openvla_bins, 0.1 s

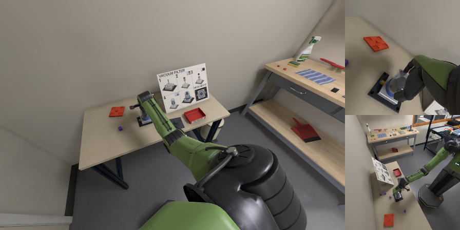R -202 -24 831, 0 67 74, -42 -67 60, 38, tips 15 10 125, 15 81 125, 6 44 65, -10 42 58. Head -38 48. Camera 1544, 0 -67 -74

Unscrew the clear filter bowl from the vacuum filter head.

128 128 128 128 128 128 107 129 128 128 128 128 128 128 128 129 128 128 129 128 128
